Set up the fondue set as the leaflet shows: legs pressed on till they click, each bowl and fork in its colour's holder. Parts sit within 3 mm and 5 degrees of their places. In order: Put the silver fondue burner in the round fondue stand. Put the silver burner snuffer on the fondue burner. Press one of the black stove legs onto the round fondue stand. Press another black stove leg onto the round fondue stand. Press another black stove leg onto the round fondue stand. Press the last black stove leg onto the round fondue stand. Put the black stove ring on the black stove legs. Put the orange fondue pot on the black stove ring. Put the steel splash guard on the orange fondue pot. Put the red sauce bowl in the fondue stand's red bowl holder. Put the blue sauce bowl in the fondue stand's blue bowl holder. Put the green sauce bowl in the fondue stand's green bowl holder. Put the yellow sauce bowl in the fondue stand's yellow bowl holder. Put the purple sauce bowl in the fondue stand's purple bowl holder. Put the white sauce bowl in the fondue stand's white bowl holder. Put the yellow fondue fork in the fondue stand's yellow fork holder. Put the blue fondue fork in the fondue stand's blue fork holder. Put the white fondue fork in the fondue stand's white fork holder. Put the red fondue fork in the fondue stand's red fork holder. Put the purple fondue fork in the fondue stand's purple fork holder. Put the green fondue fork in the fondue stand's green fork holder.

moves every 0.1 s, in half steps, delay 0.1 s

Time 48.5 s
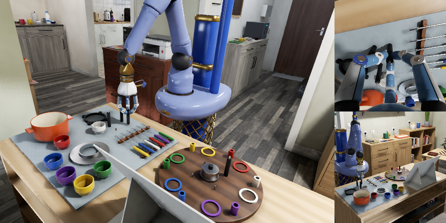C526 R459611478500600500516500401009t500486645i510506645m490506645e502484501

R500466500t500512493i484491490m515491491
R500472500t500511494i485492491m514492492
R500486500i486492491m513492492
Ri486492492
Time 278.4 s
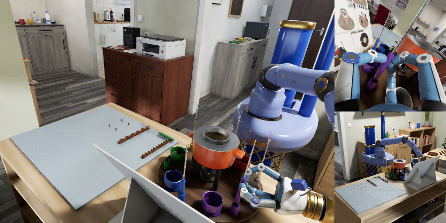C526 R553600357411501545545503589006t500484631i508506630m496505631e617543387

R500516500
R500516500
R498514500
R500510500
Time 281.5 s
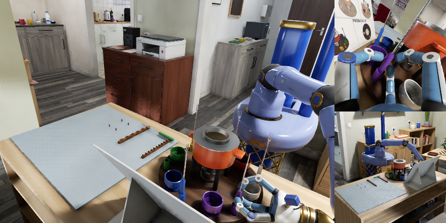C526 R553611357411501545545504589026t500478632i517510632m483510632e617553385

hold
hold
R509500496
R519500492
R526498489
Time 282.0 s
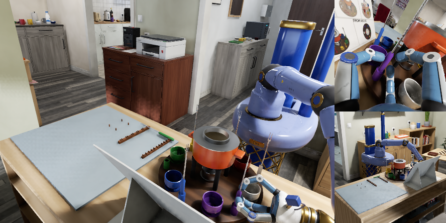C526 R555611356411501545545504589025t500479633i518510632m482510632e617553385

R526494487t500499500i501501500m499501500
R524470489497502496500
R522440496495504493500
R523412504491508485500m499500500
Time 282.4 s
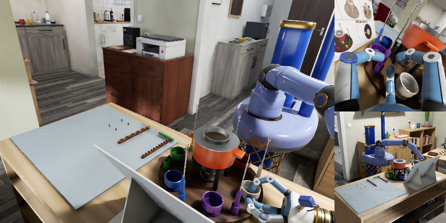C526 R560607354411503546546504589027t500478633i518511632m482511632e619553385

R527398511489510478500i501500500
R529396521486512472500
R531402531486512468500
R532414537485512466500
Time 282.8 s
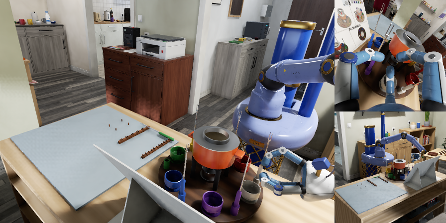C526 R566587357416522550552503586028t500478632i519511632m481511632e619530391

R532428540485512466500
R533440542485512466500
R533448542487510464500
R533458542487510464500
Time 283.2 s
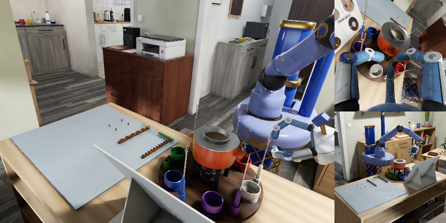C526 R573574366428546551557499582028t500478632i519511632m481511632e616508403

R535468542487510464500
R539474541485508464500
R538480539485508464500
R540486535485508464500
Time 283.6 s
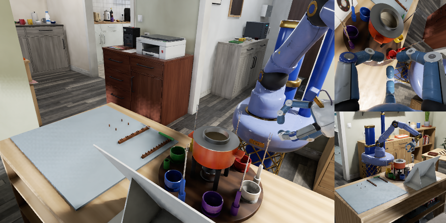C526 R581568374444568548560493580028t500478632i519511632m481511632e613495416

R541492531486506462500
R542496528486506462500
R543500524484506462500
R544506518484506462500
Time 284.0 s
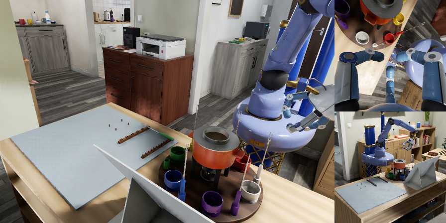C526 R590567380465584542560486579028t500478632i519511632m481511632e610487428

R541508512485506466500
R525506505489506478500
hold
hold
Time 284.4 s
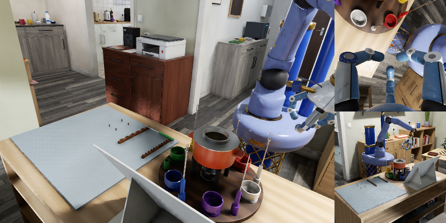C526 R597569382483592535559481578028t500478632i519511632m481511632e609483436

hold
R500500500
B500497500
B500491500
B500484500
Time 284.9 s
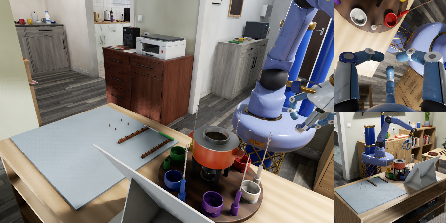C526 R597569383484592535559481578028t500478632i519511632m481511632e608483437

B500477500
B500471500
B500465500
B501459500
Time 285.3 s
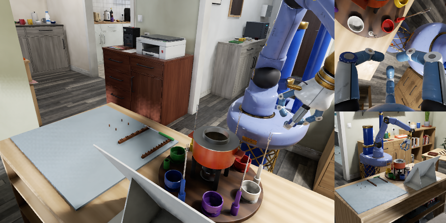C526 R590569388484592535559481578028t500478632i519511632m481511632e602483442

B501453501
B500448501
B500443500
B500440500
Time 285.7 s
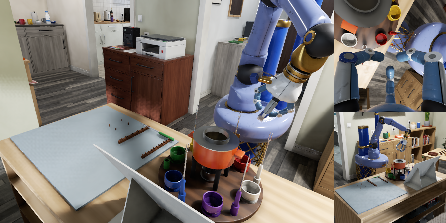C526 R575569399484592535559481578028t500478632i519511632m481511632e587483453

B501437500
B500434500
B500433500
B500431501
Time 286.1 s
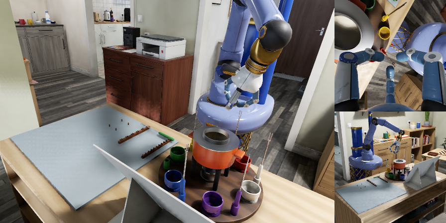C526 R555569415484592535559481578028t500478632i519511632m481511632e567483469

B501431501
B501431500
B501432500
R502500500 B500433501
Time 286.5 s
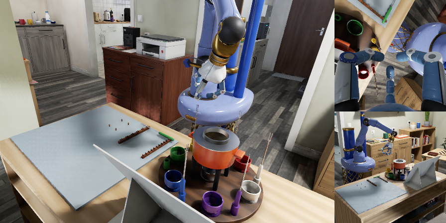C526 R530569435484592535559481578028t500478632i519511632m481511632e538483491

B500437500
B500440500
B501443500
B501447500
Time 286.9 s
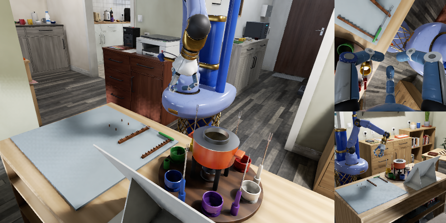C526 R512569449484592534559481578028t500478632i519511632m481511632e523483503

B500452500
B500458501
B500463501
B500469500
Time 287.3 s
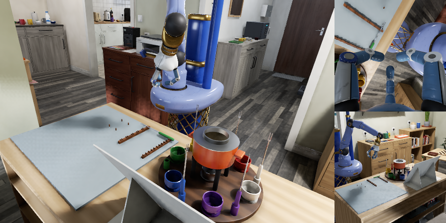C526 R496569462484592534559481579028t500478632i519511632m481511632e507483516

B500476500
B500483500
B500490500
hold
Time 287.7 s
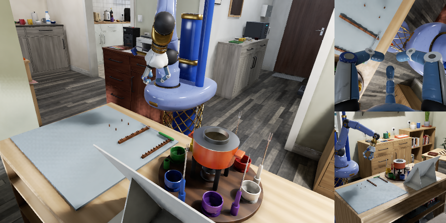C526 R487569468484592534559481579028t500478632i519511632m481511632e499483522

hold
hold
hold
hold
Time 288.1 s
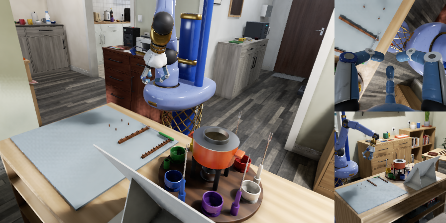C526 R487569469484592534559481579028t500478632i519511632m481511632e498483523

hold
R518510498493502487500
R538524497486506472500
R547538489485508466500
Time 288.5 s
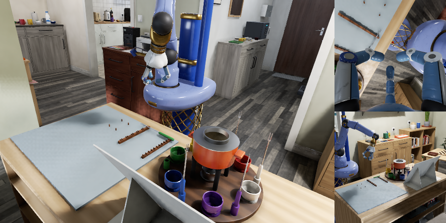C526 R489571468489594532558480579028t500478632i519511632m481511632e498483523

R542554477485510466500
R534574467486512470500
R525590460487512476500
R515602462493510483500
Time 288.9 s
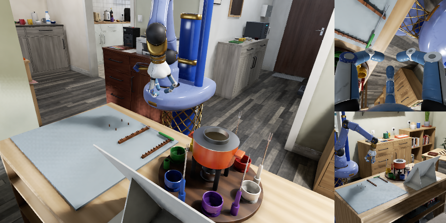C526 R498583463512597523559475577028t500478632i519511632m481511632e495484521

R508604468494508489500
R504606477496506493500
R501604484497504496500
R500594490498502498500
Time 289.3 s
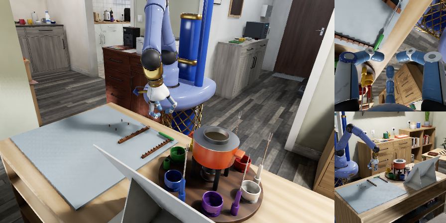C526 R500605456520596520561472574028t500478632i519511632m481511632e489492508

R499576496e495534462
R500550500
R500528502
R500512502
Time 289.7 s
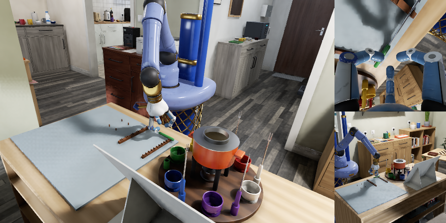C526 R500619455521596519561472574028t500478632i519511632m481511632e487500499

hold
R500500500
hold
R500500500
R502510498500502500500
